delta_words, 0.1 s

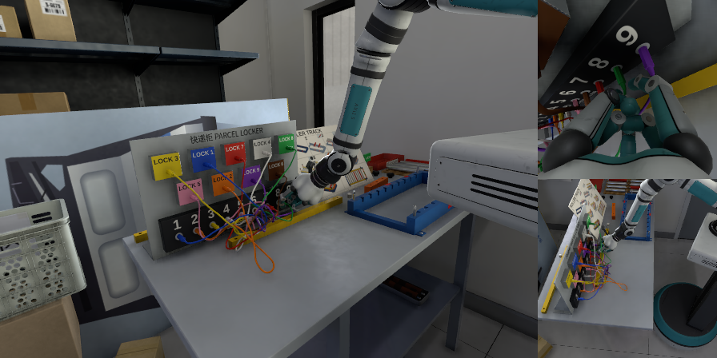R 41 333 860, -59 67 45, 37 72 -58, 26, tips 0 17 121, 15 -5 147, -15 -21 74, 13 -15 97, -15 -5 146. Base. Camera 386, -2 27 96, 100 7 0

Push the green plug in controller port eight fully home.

R right 3 up 3 near 4 open 7t500511482i500500500m502502515r500498496l500500500 B500500500
